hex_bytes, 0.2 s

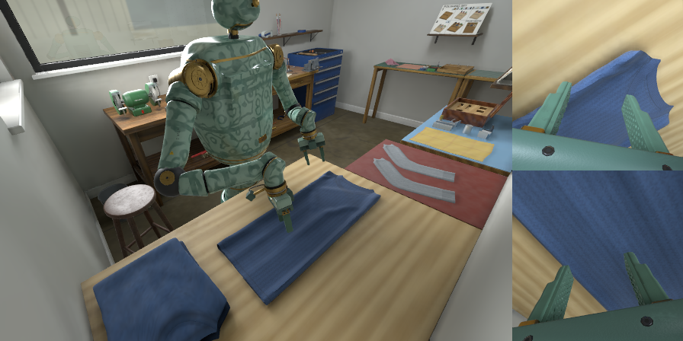R 68 589 544, 21 96 -19, -27 25 93, 58. L 247 588 922, 26 96 -14, 96 -27 -4, 58. Base. Camera 692, -3 56 83, 100 5 0

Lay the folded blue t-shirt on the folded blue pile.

6DE7D083E7C686199D74A61F6C77FA8508476FA759800800800
